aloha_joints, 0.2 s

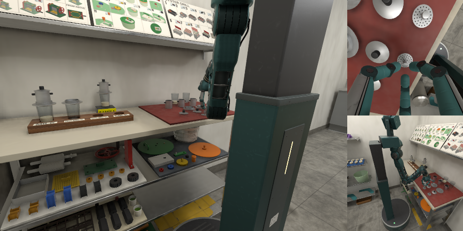R joints 41 11 133 19 -107 162, 363 -202 64, 0 0 -100, -98 21 0, 20, tips 0 -19 152, 16 9 153, -16 9 152. Torso joints 636. Base. Camera -342 496 266, 80 -54 -26, -55 -84 3
[0.714, 0.200, 2.316, 0.328, -1.867, 2.835, 0.14, 0.000, -0.019, 0.152, 0.016, 0.009, 0.153, -0.016, 0.009, 0.152, 0.636, 0.000, 0.000, 0.000]

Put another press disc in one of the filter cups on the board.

[0.715, 0.167, 2.291, 0.324, -1.811, 2.814, 0.14, 0.000, -0.019, 0.153, 0.016, 0.009, 0.153, -0.016, 0.009, 0.153, 0.636, 0.000, 0.000, 0.000]
